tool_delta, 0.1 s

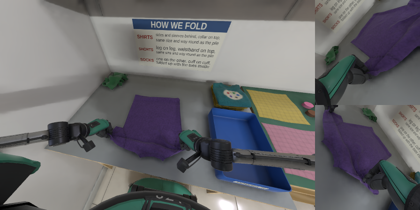R 112 495 169, 1 100 -3, -38 3 93, 0, tips 12 50 121, 21 46 124, 4 52 126, -12 47 122, -28 49 109. L -258 504 234, 0 100 0, -47 0 -88, 0, tips 16 -43 125, 17 -56 126, 2 -47 125, -13 -47 122, -27 -49 110. Base. Head 9 43. Camera 528, -1 76 65, 100 2 0

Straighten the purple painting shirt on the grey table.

R505499507501499500500t506524486i498484492m501490495r500501500l500500500 L501502503498500500500t503465482i503520491m503508495r500500500l500500500 E499500
